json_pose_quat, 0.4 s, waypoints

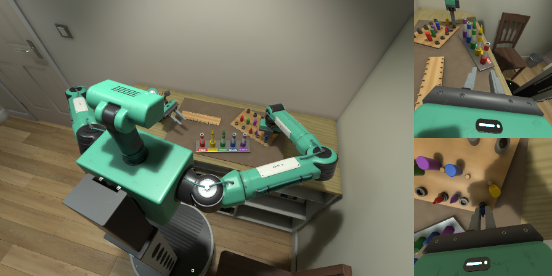R 619 -346 56, 0 0 -100, 18 -98 0, 11. L 466 102 135, -13 -89 -44, -99 15 1, 30. Base. Camera -183 -379 1044, 53 27 -80, 44 -90 -1
{"right": {"position": [0.619, -0.346, 0.056], "rotation": [0.000, -0.996, -0.091, 0.001], "gripper": 0.011}, "left": {"position": [0.466, 0.102, 0.135], "rotation": [0.402, 0.555, -0.641, 0.345], "gripper": 0.030}, "base": [0.000, 0.000, 0.000]}

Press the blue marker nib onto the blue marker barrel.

{"right": {"position": [0.602, -0.320, 0.134], "rotation": [-0.002, -0.996, -0.091, -0.001], "gripper": 0.000}, "left": {"position": [0.466, 0.103, 0.135], "rotation": [0.404, 0.554, -0.640, 0.346]}}
